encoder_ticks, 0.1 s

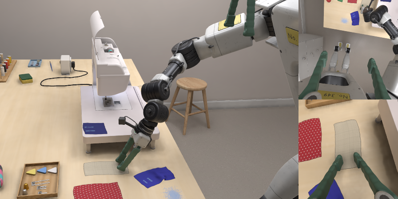R joints 86 25 -88 77 -45 -43 122, 690 -181 770, 50 0 -86, 0 -100 0, 34. L joints 170 -5 -88 93 -81 53 -167, 348 -63 1328, 0 0 -100, 0 -100 0, 124. Torso joints 475. Camera 842 891 1517, -21 -89 -40, -98 20 6
3026,2333,1051,2926,1535,1554,3437,34,3978,1994,1044,3106,1122,2654,146,124,475

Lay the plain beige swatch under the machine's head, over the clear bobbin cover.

3024,2331,1050,2921,1536,1554,3436,24,3978,1994,1042,3104,1122,2654,144,124,475
